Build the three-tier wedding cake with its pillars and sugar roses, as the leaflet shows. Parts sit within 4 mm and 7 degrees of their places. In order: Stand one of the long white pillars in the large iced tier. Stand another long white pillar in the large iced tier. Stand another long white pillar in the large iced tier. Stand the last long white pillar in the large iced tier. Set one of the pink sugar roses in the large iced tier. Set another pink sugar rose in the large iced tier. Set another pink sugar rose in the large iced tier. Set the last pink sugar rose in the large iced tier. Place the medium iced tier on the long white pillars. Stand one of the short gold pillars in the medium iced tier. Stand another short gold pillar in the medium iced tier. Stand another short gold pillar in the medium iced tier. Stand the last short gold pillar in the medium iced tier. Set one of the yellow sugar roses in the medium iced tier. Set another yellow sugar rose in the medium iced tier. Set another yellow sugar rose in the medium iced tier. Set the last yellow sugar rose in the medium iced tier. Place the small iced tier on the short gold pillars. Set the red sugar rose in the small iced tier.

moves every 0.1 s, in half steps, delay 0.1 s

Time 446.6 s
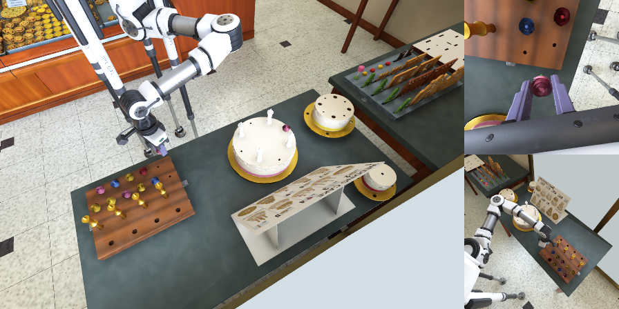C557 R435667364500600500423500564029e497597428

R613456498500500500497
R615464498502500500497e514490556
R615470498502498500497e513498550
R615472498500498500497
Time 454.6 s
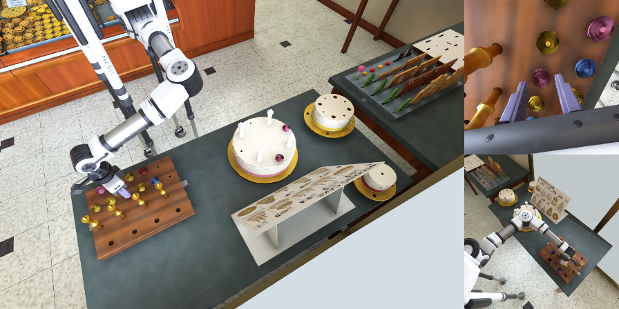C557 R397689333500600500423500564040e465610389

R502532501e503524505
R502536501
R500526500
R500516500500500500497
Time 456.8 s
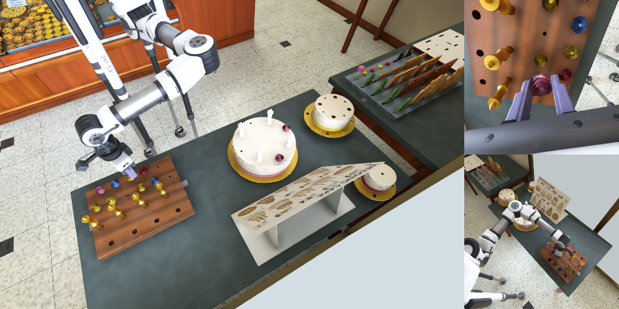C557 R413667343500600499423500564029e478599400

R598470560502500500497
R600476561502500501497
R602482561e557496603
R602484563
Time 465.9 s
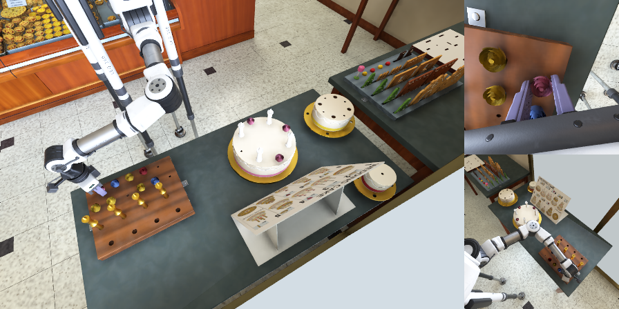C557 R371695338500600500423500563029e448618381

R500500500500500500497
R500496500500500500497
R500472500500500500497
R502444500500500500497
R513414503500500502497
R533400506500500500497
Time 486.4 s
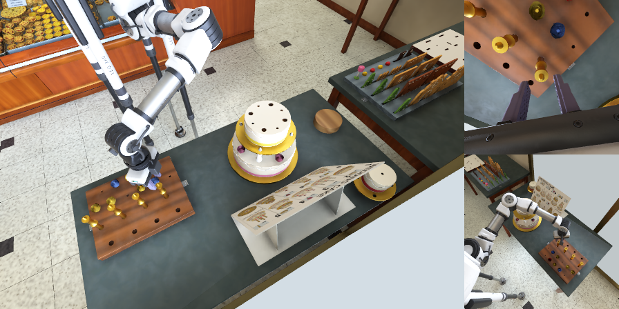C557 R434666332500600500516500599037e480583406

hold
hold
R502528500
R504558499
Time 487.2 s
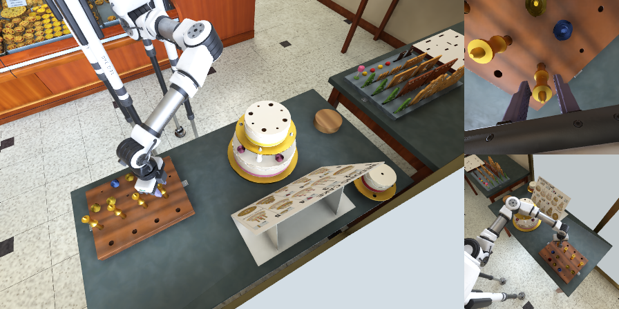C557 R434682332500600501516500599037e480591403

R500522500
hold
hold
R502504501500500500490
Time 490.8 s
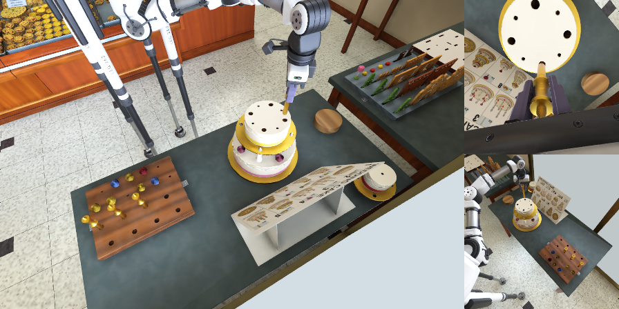C557 R543623379499600500517501599023e500577458

hold
hold
hold
R501518498500500498500
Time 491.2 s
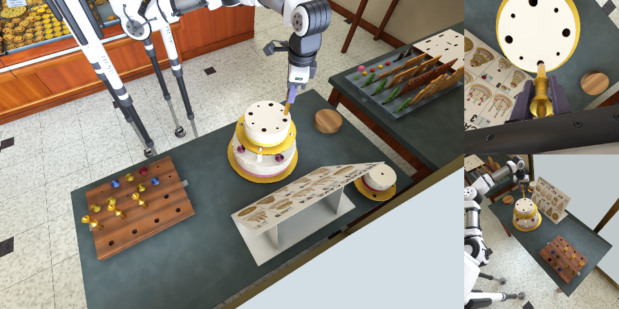C557 R543623379500600500517500599023e500578458

R503534495
R501542496
R501540496
R500548500
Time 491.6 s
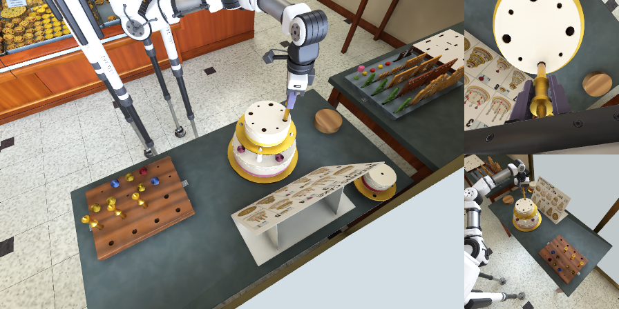C557 R543629379500600499517501599023e501580458

R500560500
R500566500
R502562500
R502548500
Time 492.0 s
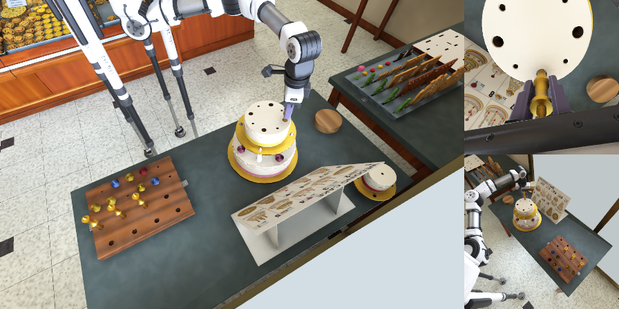C557 R543641379500600499517501599023e502585459

R500530500500500500513
R500514500
R500504500
hold
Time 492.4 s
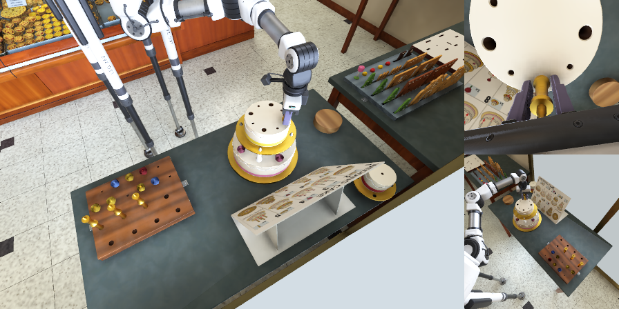C557 R544646379500600499517501599035e503589460

hold
hold
hold
hold
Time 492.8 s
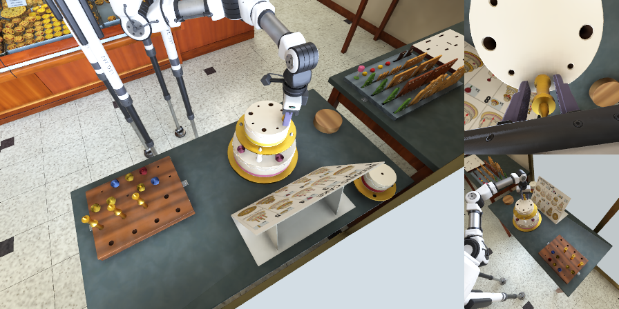C557 R544647378500600499517501599036e503589459

hold
hold
R500474500
R500444500
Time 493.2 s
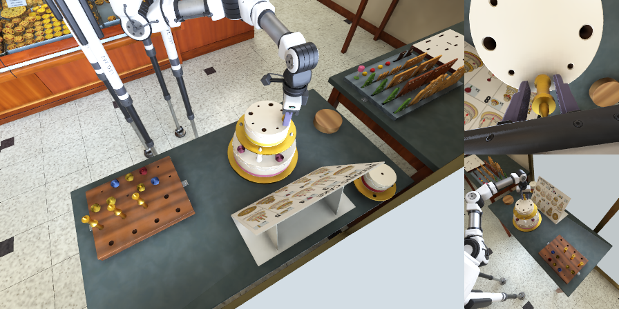C557 R544646379500600499517501599036e503589459

R500410500
R498394499
R488386493
R472392486
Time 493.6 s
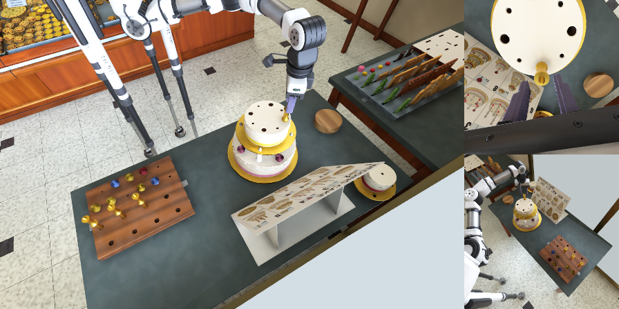C557 R543628378501600499517501599036e502581458

R446412474
R423438466
R404472456
R399500453
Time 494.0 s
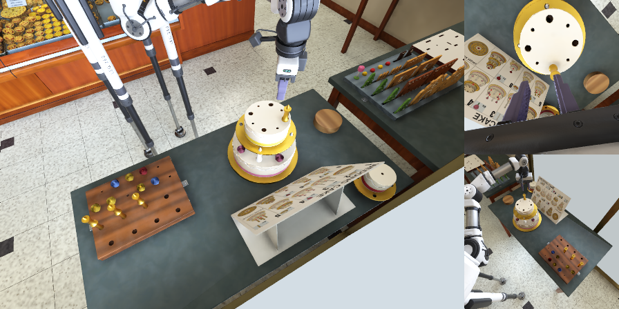C557 R531612373501600499517500599036e498572456

R397522452
R399536453
R402544455
R402546455e497504472
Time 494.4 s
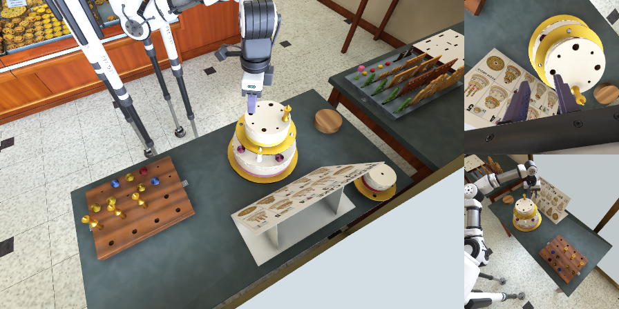C557 R510617364501600500517500599036e498571453

R402548455500500500500
R402548457
R404550456
R404548456
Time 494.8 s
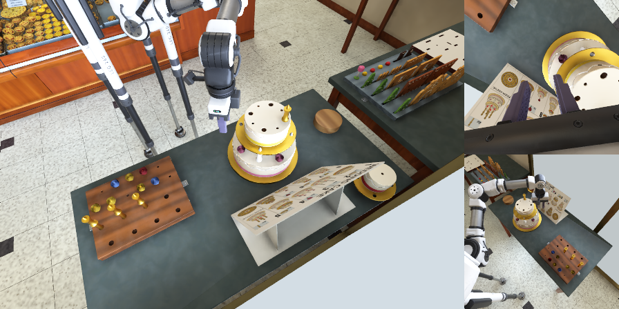C557 R490627355500600500517500599036e497572446

R404548454
R402548455
R402548455
R402550457
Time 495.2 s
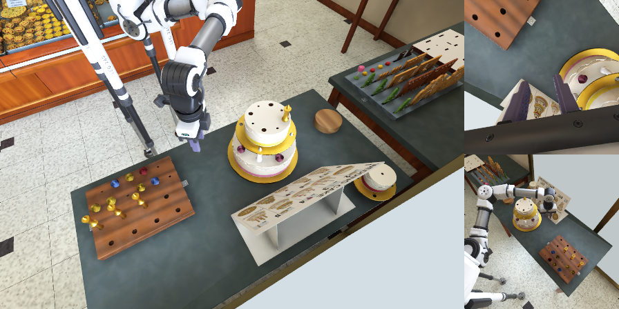C557 R468638345500600500517500599036e494576431

R402548457
R402550457500500498500
R404548456
R404550456
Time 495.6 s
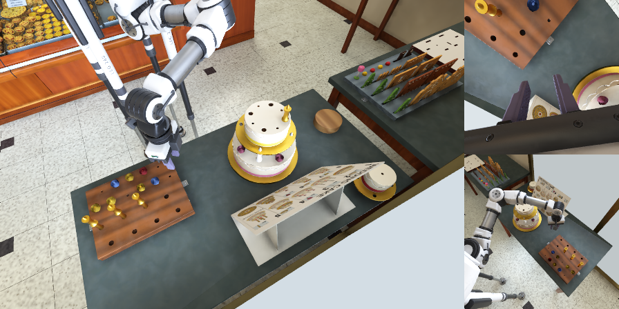C557 R451647337501600500517500599036e490579421

R404550456
R402550457
R404552456
R409552459
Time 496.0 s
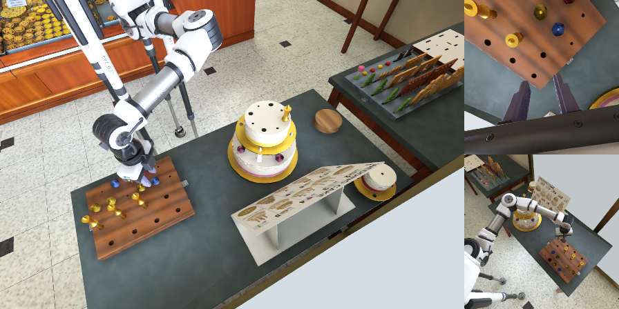C557 R431657329500600500517500599036e480585405

R426550467
R447542476
R472524486
R488508495
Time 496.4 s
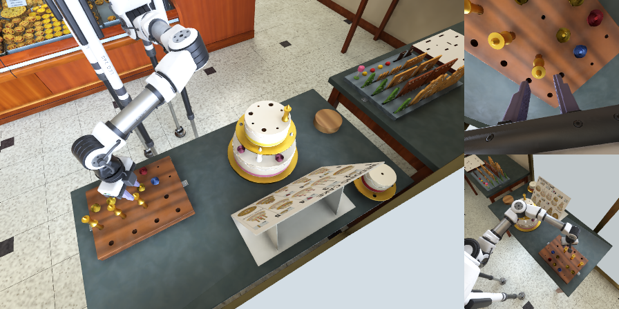C557 R417666323500600500517500599036e470591394

hold
hold
R500528500
R500556500
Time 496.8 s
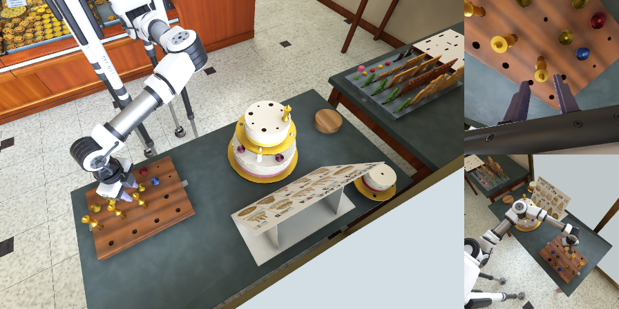C557 R417666322500600500516500599036e470591393

R500580502
R502580501500500500484
R502568501
R500546500
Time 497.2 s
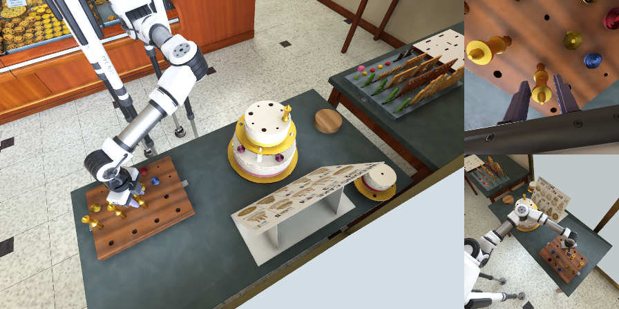C557 R417682322500600500516500599036e469599392

R500522500
hold
hold
R500500500500500500490
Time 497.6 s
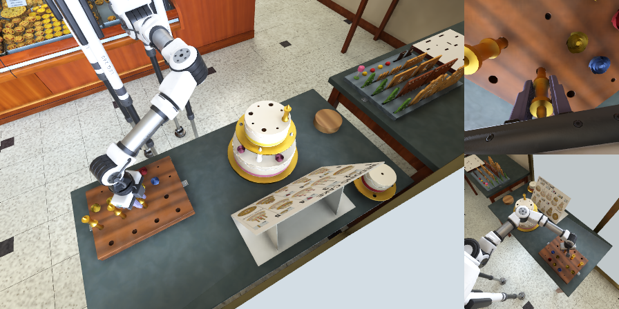C557 R417686322500600500516500599024e469602392

R500500500500500500490
R500496500500500500490
R500472500
R502442500
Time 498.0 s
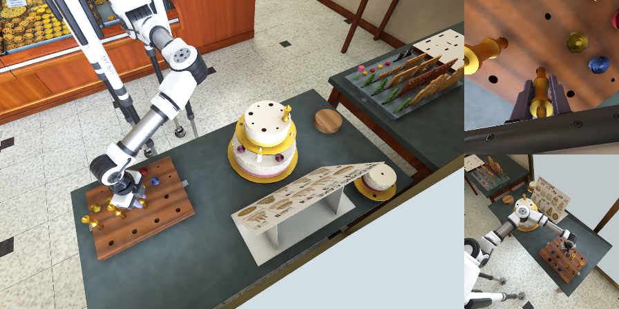C557 R417685322500600500516500599023e469602392

R504410501
R510392506
R520384514
R532386521
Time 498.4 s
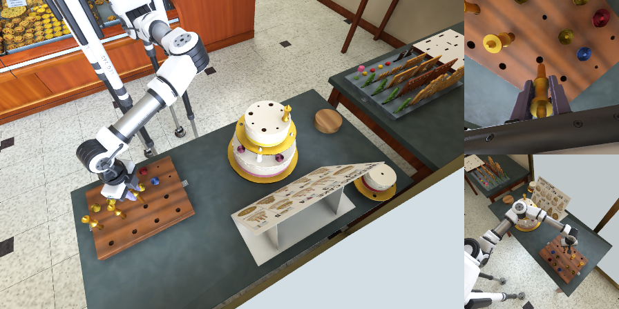C557 R418667323500600499517501599023e470593394

R545394530
R557404537e536442555
R571420546e543450565
R581432552e548460575
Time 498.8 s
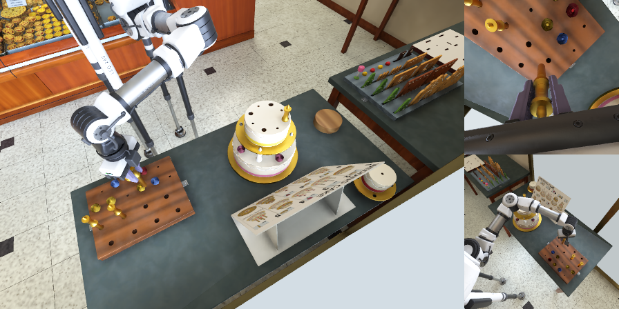C557 R428646330500600499517501599023e477581403

R591446558502498501500e550468582
R594458561e549476587
R597468564
R599478566
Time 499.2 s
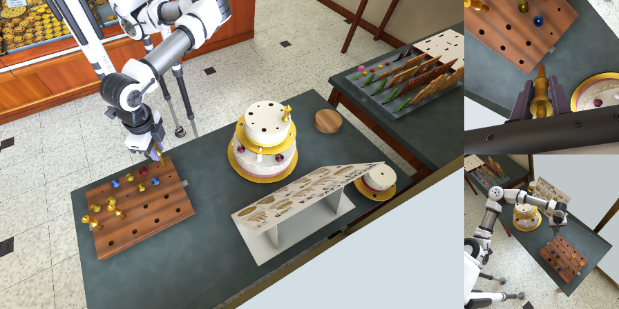C557 R446636341500600500516500599023e487574419

R601482565
R599482566
R599482566
R599482566
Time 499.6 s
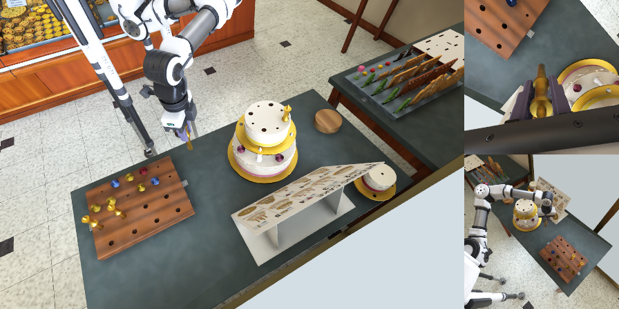C557 R466632355500600500516500599023e495573438

R599484566
R599484566500500502500
R601484565
R601484565
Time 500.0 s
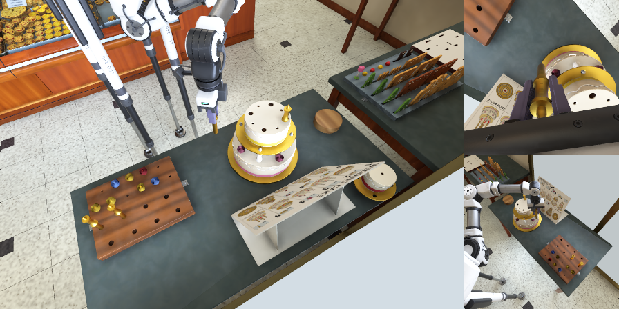C557 R487628368499600500516500599023e499573455

R599484566
R599484566
R599484566
R599486566
